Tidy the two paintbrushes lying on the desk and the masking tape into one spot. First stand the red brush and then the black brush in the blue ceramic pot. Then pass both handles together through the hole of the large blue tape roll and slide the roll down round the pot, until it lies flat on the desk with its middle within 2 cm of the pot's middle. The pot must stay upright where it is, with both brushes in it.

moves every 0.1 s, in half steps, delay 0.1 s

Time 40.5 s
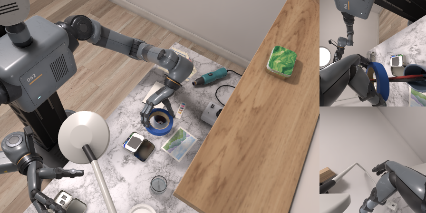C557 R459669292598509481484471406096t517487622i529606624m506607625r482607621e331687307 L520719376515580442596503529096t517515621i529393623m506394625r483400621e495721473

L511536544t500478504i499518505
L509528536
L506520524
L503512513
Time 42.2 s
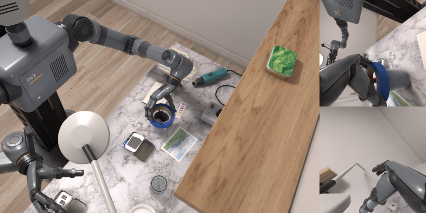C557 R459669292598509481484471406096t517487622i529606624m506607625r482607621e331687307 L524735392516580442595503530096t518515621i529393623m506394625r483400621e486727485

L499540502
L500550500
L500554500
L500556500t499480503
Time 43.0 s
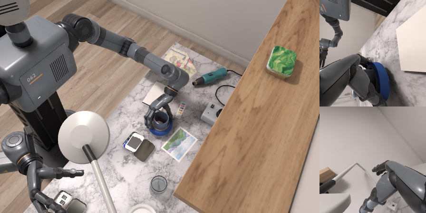C557 R459669292598509481484471406096t517487622i529606624m506607625r482607621e331687307 L524756393516580442595503530096t518514621i529393623m506394625r483400621e480732486

L500520500t499486503i499515504m500511501
L500512500t500495502i500505502m500504501
Lt500501500i500499500m500499500r500499500
Lt501500500i500498499m500499499r500498500
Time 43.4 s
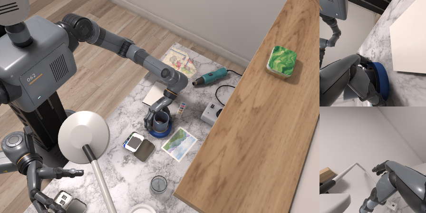C557 R458669292598509481484471406096t517487622i529606624m506607625r482607621e331687307 L524760393516580442595503530096t517516621i529393623m506393625r483400621e479733486

Lt501499501i500498499m500498499r500497500
Lt501499500i500497498m500497498r500497500
Lt502501500i501494496m500494497r499493499
Lt501507495i501488492m500490493r499485494
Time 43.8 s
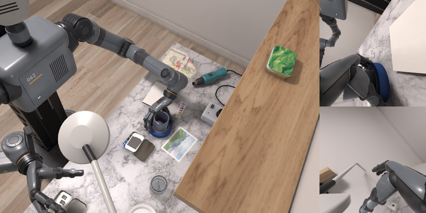C557 R458669292598509481484471406096t517487622i529606624m506607625r482607621e331687307 L524760393516580442595502530096t517519619i529391622m506391623r482396621e479733486

L500500500t501508495i501487491m500493496r499486493
Lt500505496i501492494m500497499r499490494
Lt500499500i500502500m500501501r500499499
Li499506504r500503501
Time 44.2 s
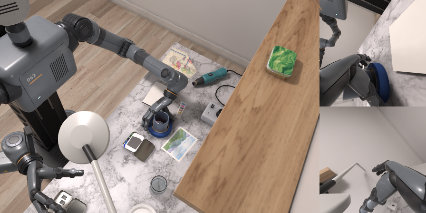C557 R458669292598509481484471406096t517487622i529606624m506607625r482607621e331687307 L524760393516580442595503530096t518521617i531379614m506383619r481381614e479733486

Lt499501499
Lt499500500r500502501
hold
hold
L497486512
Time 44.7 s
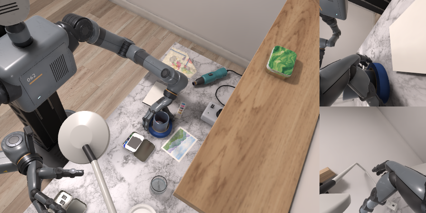C557 R458669292598509481484471406096t517487622i529606624m506607625r482607621e331687307 L524760393516580442595503530096t517522617i530385618m506384619r481384616e479733486

L491470525
L488452538
L483440547
L481430557
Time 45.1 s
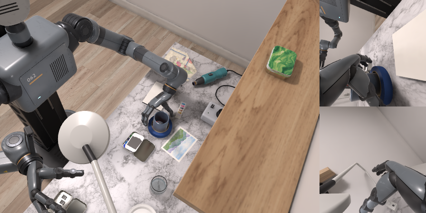C557 R459669292598509481484471406096t517487622i529606624m506607625r482607621e331687307 L523754398517580442595502530096t517522617i530385618m506384619r481384616e478732490

L480424559
L481426555
L485432550
L488450538501502502500
